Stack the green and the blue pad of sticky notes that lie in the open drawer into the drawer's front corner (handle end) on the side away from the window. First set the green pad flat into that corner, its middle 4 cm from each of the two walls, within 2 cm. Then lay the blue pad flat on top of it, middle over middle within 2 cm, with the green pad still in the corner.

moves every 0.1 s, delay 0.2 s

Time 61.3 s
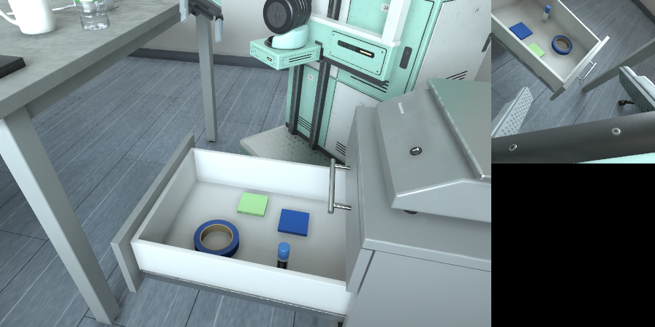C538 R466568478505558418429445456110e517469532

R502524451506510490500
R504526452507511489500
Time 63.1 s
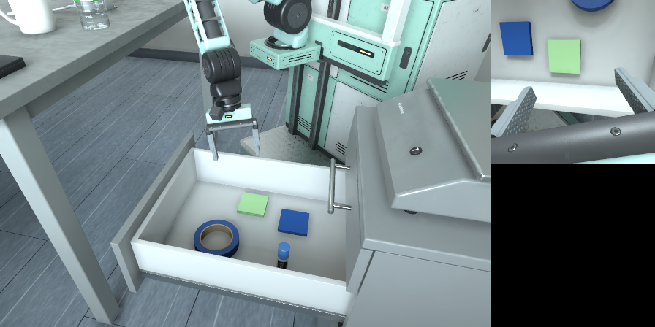C538 R493633420514597482401515505100e463513484

R516538491514508504500
R512533492512506505500
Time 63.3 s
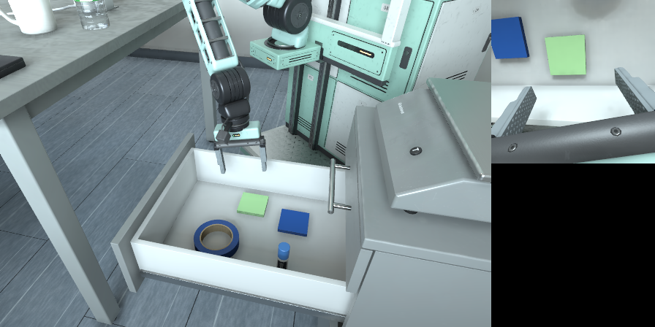C538 R498644417511599495402512515100e467520473

R509527494510505505500
R506519496507504505500
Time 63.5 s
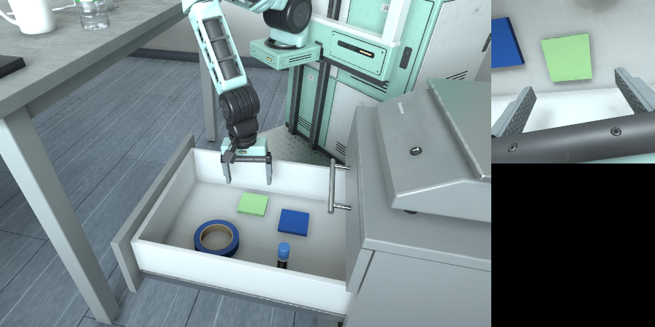C538 R500651415508600504402507520100e470527465

R504513497504503504500
R503509498503502503500
